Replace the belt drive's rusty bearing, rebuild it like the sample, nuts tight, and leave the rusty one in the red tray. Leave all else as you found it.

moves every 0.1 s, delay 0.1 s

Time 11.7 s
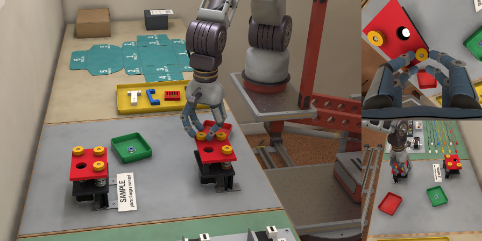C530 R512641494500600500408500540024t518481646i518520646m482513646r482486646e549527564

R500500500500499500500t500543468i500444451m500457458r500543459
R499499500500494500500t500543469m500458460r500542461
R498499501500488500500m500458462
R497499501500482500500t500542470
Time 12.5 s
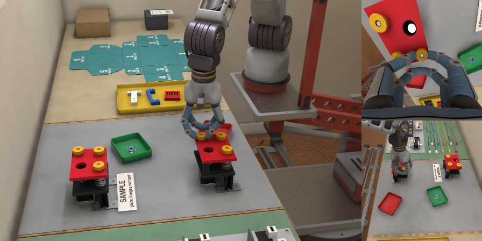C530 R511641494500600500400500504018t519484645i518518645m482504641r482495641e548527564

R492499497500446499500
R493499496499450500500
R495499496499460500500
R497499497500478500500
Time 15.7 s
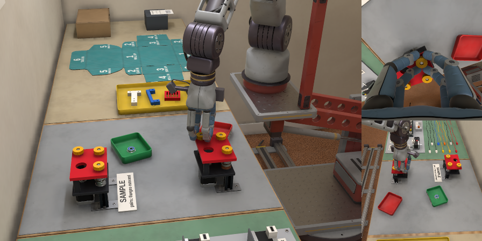C530 R510641490500600500526500596004t519490646i518509647m482508646r482492646e547529561

R500499500500497500500t500505500i500495500m500496500r500499500
R500500500500485500500t500502499i500496498m500497498r500504498
R500500500500470500500t500507496i500489494m500489494r500512494
R500500500500455499500t500512494i500481490m500482491r500521490
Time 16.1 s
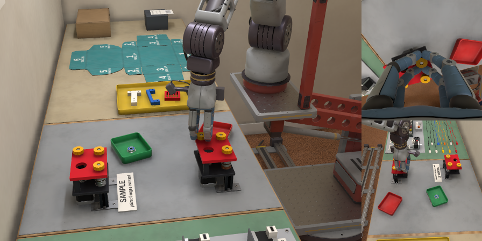C530 R510641490500600500512500599000t519493647i518507647m482506646r482492647e547529561

R500499500500445499500
R500499500500440500500t500512495i500481491m500482492r500520491
R500499500500439500500t500512494i500482490m500482490r500520489
R500500500500439499500t499513492i500479488m500479488r500523487
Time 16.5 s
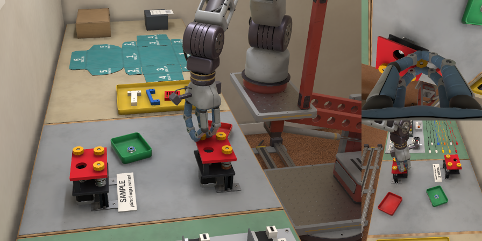C530 R510641490500600500437500577000t519496645i518504645m482503645r482496646e547529561

R500500500500440499500t499514492i500478487m500478487r500524486
R500500500500440499500
R500499500500439499500
R500499500500439499500
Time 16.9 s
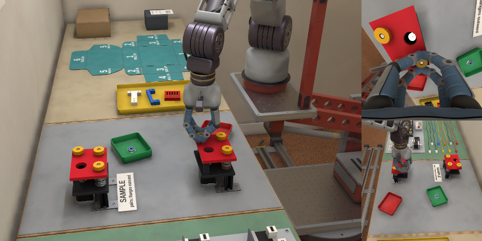C530 R510641490500600501400500500000t519497645i518504645m482503645r482496646e547529561

R500500500499440499500
R500500500499440499500
R500499500500440499500
R500499500500439500500
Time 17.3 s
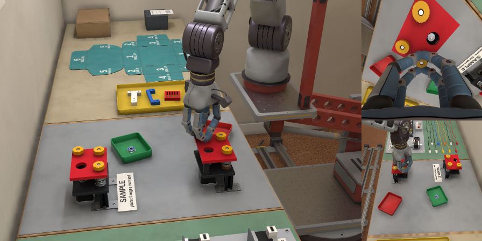C530 R510641490500600500436500423000t519497645i518504645m482503645r482496646e547529561

R500500500500439500500
R500500500500440499500
R500500500500440499500
R500499501500439499500
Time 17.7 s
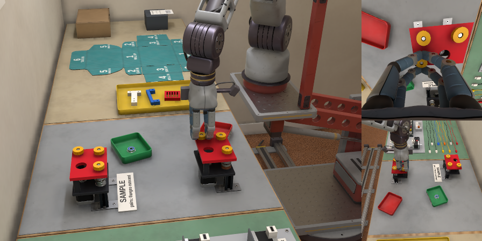C530 R510641490500600500519500402000t519497645i518504645m482503645r482495646e547529561

R500499501500439499500
R500500500500440499500
R500500500500440499500i500477487
R500500500500439500500
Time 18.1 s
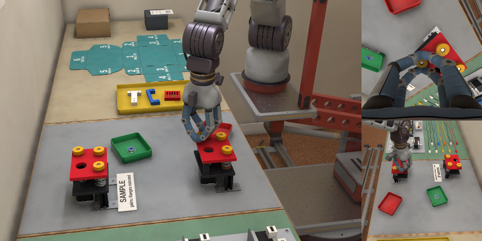C530 R510641490500600500588500453000t519497645i518504646m482503645r482496646e547529561

R500500500499439500500
R500499500500440499500
R499500500500441499500t500513493i500478487m500479488r500524486
R500500500500449500500t500507496i500485492m500486493r500516491
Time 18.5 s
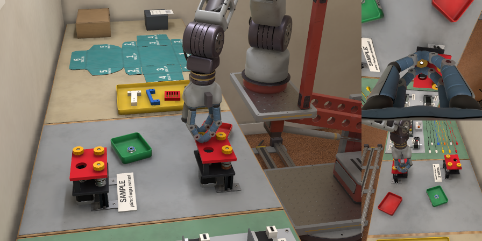C530 R510641490500600500592500538000t519497645i518504646m482503645r482495646e547529561

R500499500500460500500t500497499i500499497m500500498r500501497
R500500500500477500500t500490501i500509500m500510501r500491500
R499500500500491500500t499489502i500510501m500512502r500490501
Rt499490502i500511502m500512502r500489502
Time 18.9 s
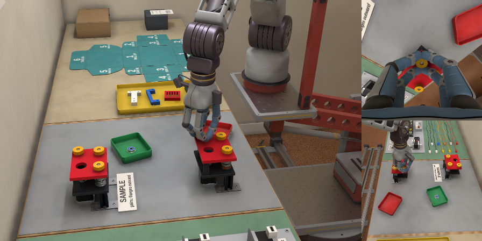C530 R510641490500600500564500577001t519491645i518508645m482506645r482492645e547529561

Rt500496501m500509501r500494501
R500500500500503500500i500502500m500503500r500498500
R501500500500516500500m500500501
R501500500500531500500i500499500m500498500r500501500
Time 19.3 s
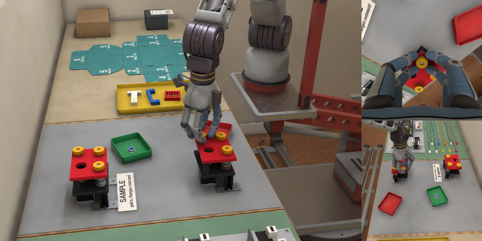C530 R510641490500600500566500575015t519485646i518516646m482516646r482485647e547529561

R500500500500545500500
R500500500500555501500
R500500500500559501500
R500500500500560500500
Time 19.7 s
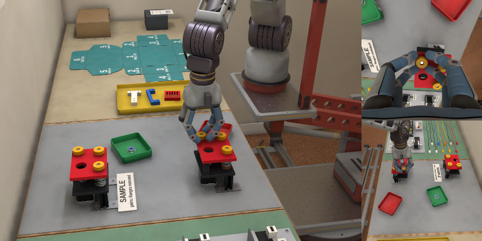C530 R510641490500600500599500515014t519485647i518515646m482515647r482485647e547529561

R499500500500561500500
R500500500500561501500
R500500500500560501500
R500500500500560500500
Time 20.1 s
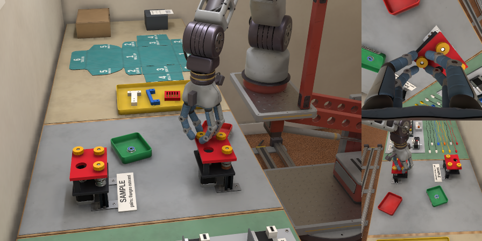C530 R510641490500600500574500433014t519485647i518515646m482515647r482485647e547529561

R500500500500560500500
R500500500501560500500
R500500500501560501500
R500500500500561501500
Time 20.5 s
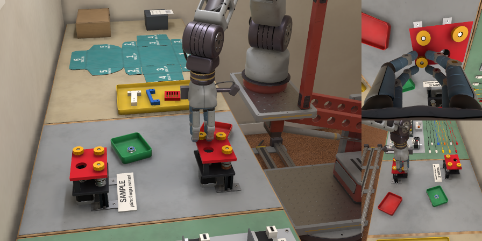C530 R510641490500600500496500400014t519485647i518515646m482515647r482485647e547529561

R501500500500561501500
R500500500500560500500
R500500500500560501500
R500500500500560501500
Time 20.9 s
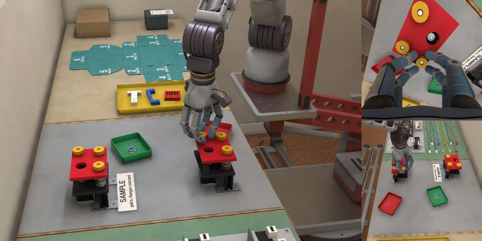C530 R510641490500600500427500432014t519485647i518515646m482515647r482485647e547529561

R500500500500560501500
R500500500500561501500
R500500500500561501500
R500500500500560500500
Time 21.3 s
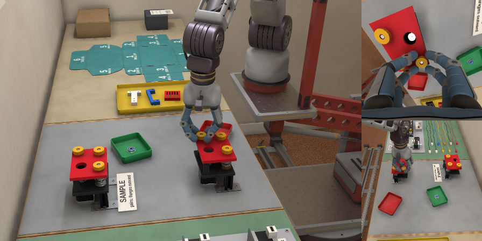C530 R510641490500600500403500524014t519485647i518515646m482515647r482485647e547529561

R500500500500560500500
R500500500500560501500
R500500500500560501500
R500500500500559501500t500502500i500499500m500498500r500502500
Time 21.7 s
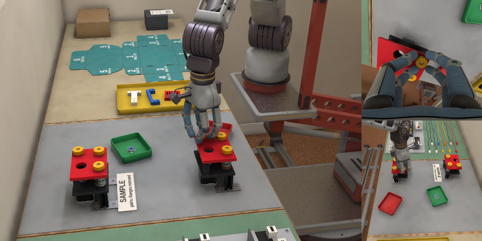C530 R510641490500600500447500585014t519485647i518515646m482515647r482485647e547529561

R500500500500552500500t500505500i500495500m500495500r500505500
R500500500500541500500r500505500
R500500500501523500500t500505500i500495500m500495500r500505500
R500500500501508500500t500505500i500495500m500495500r500505500
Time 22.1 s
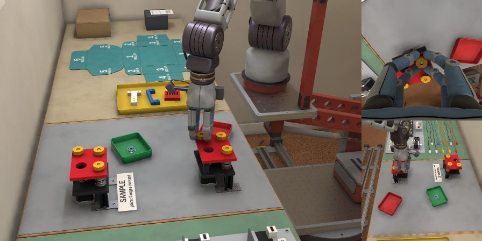C530 R510641490500600500519500598007t519489647i518512647m482511647r482489647e547529561

R500500500500501500500t500505500i500495500m500495500r500506500
R500500500t500505500i500495500m500495500
R500500500500497500500t500503499i500495498m500495498r500506498
R500500500500485500500t500508496i500488494m500487494r500513494
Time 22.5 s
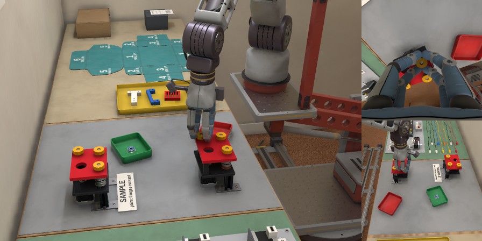C530 R510641490500600500526500597000t519494647i518508647m482507647r482493648e547529561

R500500500500469500500t500513494i500481491m500481491r500520490
R500500500500454500500t500513494i500481491m500481491r500520490
R500500500500445499500i500482491m500482491
R500500500500441499500t499513493i500481490m500481490r500520489
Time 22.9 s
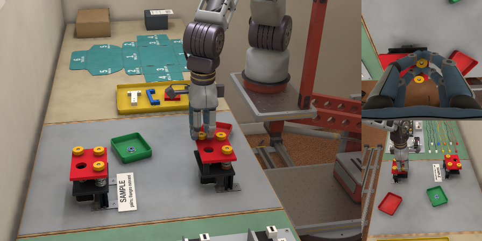C530 R510641490500600500475500597000t519495646i518506647m482505647r482494647e548529561

R500500500499440499500t499514492i500478488m500479488r500522487
R500500500499439499500t499516492i500476487m500477487r500525486
R500500500500439499500t500516491i500475486m500476486r500525485
R500500500500440500500
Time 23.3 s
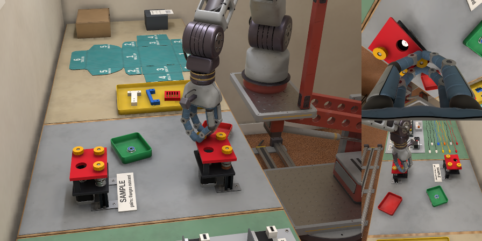C530 R510641490500600500410500543000t519496646i518506647m482505646r482495647e547529561

R500500500500440500500
R500499500500439499500
R500500500500439499500
R500500500500440499500
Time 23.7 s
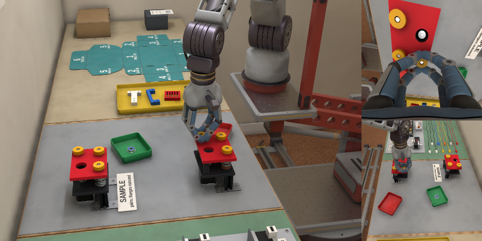C530 R510641490500600500410500457000t519496646i518506647m482505646r482495647e547529561

R500500500500440499500
R500500500500440499500
R500500500499439499500
R500500500500439499500
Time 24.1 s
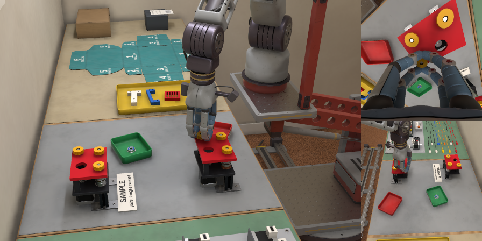C530 R510641490500600500476500403000t519496646i518506647m482505646r482495647e547529561

R500500500500440500500
R500500500500440500500
R500499500500439499500
R500500500500439499500
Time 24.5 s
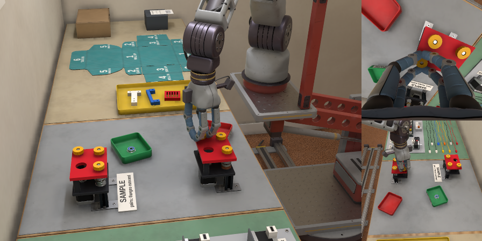C530 R510641490500600500560500420000t519496646i518506647m482505646r482495647e548529561

R500500500500440499500
R500500500500440499500
R500500500500439500500
R500500500499439500500
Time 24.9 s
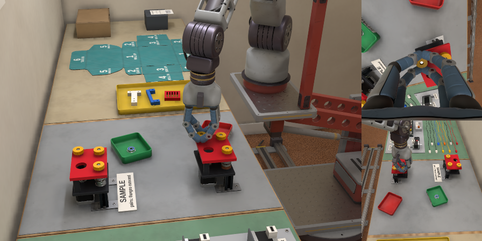C530 R510641490500600500600500495000t519496646i518506647m482505646r482495647e547529561

R500500500500441499500r500525486
R500500500500449499500t499510494i500483490m500484490r500517490
R500500500500460500500t499498499i500497497m500498497r500503497
R500499500500477500500t499491501i500507500m500509500r500492500
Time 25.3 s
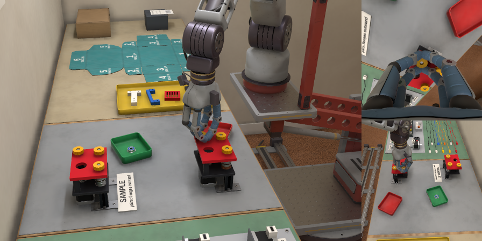C530 R510641490500600500578500563000t519496646i518506646m482505646r482495647e547529561

R500500500500491500500t500491501i500508501m500509501r500491501
Rt500492501i500508501r500492501
hold
R500500500500503500500t500499500i500502500
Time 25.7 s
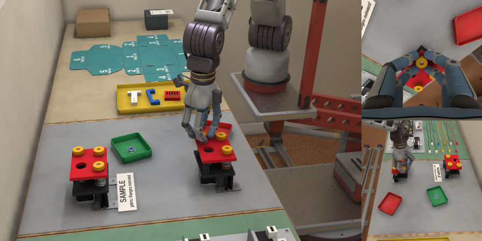C530 R510641490500600500563500578012t518486647i518514647m482513646r482486647e548529561

R500500500500516500500
R500500500500531500500
R500500500500545500500
R500500500500555501500
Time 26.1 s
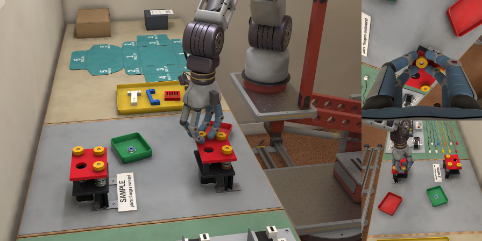C530 R510640490500600500584500555013t518485647i518515647m482514647r482485647e547529561

R500500500500560501500
R500500500500560501500
R499500500500560500500
R500500500500560500500
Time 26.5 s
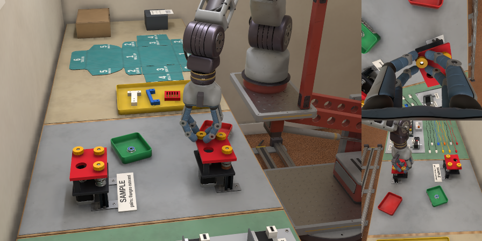C530 R510640490500600500596500472013t518485647i518515647m482514647r482485647e548529561

R500500500500561500500
R500500500501561500500
R500500500501560500500
R500500500500560501500
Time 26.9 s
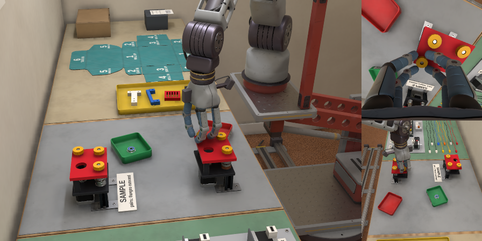C530 R510640490500600500538500408013t518485647i518515647m482514647r482485647e547529561

R500500500500560501500
R500500500500560501500
R500500500500561501500
R500499500500561501500
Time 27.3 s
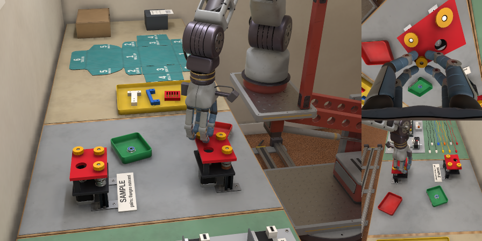C530 R510640490500600500453500412013t518485647i518515647m482514647r482485647e547529561

R500500500500560500500
R500500500500560500500
R500500500500560501500
R500500500500560501500
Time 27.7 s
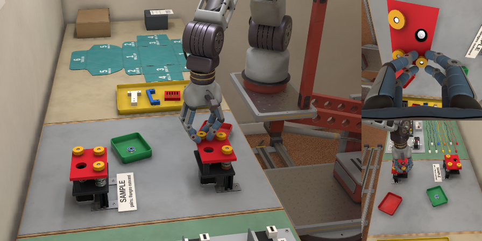C530 R510640490500600500402500480013t518485647i518515647m482514647r482485647e547529561

R500500500500561500500
R500500500500561500500
R500500500500560501500
R500500500501560501500
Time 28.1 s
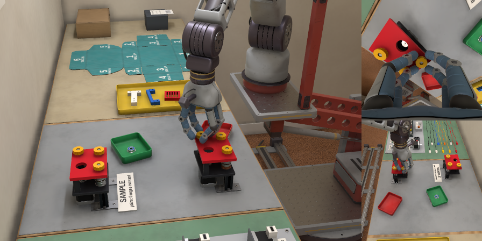C530 R510640490500600500423500563013t518485647i518515647m482514647r482485647e547529561

R500500500500560501500
R500500500500559501500t500502500i500498500m500498500r500502500
R501500500500551500500t500505500i500495500m500495500r500506500
R500500500500540500500t500505500
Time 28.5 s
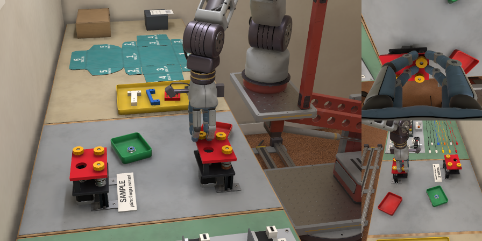C530 R510640490500600500498500600012t518486647i518514647m482513647r482486647e548529561

R500500500500524500500t500505500i500495500m500495500r500506500
Rt500505500i500495500m500495500r500506500
Rt500505500i500495500m500495500r500506500
Rt500502499i500498499m500498499r500503499
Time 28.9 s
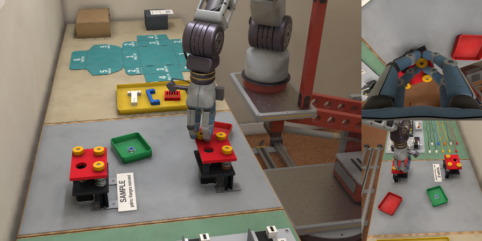C530 R510640490500600500526500596000t519492647i518508647m482508647r482492647e547529561

R500500500500497500500t500508496i500488495m500488495r500512494
R500500500500484500500t500515493i500479490m500479489r500521489
R500500500500469500500t500518490i500475486m500474485r500526485
R500500500500455500500t500515493i500479489m500478489r500522488
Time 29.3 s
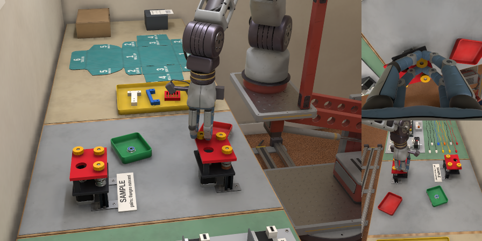C530 R510640490500600500511500599000t519495646i518506646m482506646r482495646e547529561

R500500500500445499500m500479489
R500500500500441499500t499515493i500478488m500478488r500523488
R500500500500440499500t499516491i500476486m500476486r500525486
R500499500499439500500
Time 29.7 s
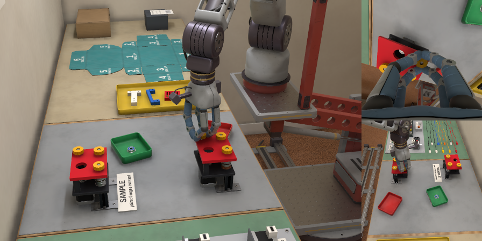C530 R510640490500600500437500578000t519496646i518506646m482505646r482495647e547529561

R500500500499439499500
R500500500500440499500t500516491
R500500500500440500500
R500500500500439500500
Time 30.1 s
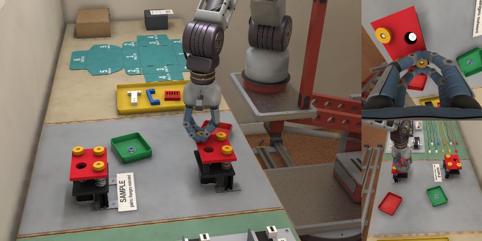C530 R510640490500600500400500500000t519496646i518506646m482505646r482495647e547529561

R500499500500439499500
R500500500500440499500
R500500500500440499500
R500500500500439499500
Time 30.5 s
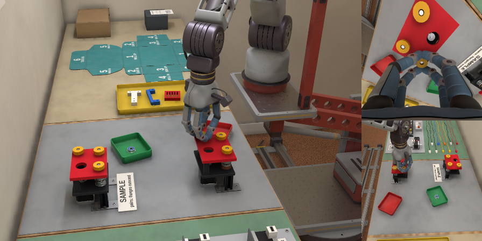C530 R510640490500600500436500423000t519496646i518506646m482505646r482495647e548529561

R500500500500439499500
R500500500500440499500
R500500500500440500500
R500500500499440500500
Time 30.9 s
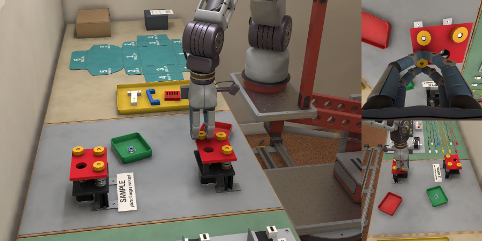C530 R510640490500600500520500402000t519496646i518506646m482505646r482495647e547529561

R500500500500439499500
R500500500500439499500
R500500500500440499500
R500499500500440499500
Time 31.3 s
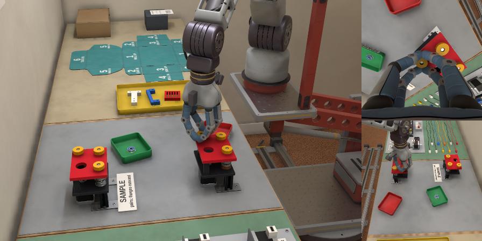C530 R510640490500600500588500453000t519496646i518506646m482505646r482495647e547529561

R500500500500439500500
R500500500499439500500
R500500500500441499500r500524486
R500500500500449499500t499510494i500483491m500483491r500517490
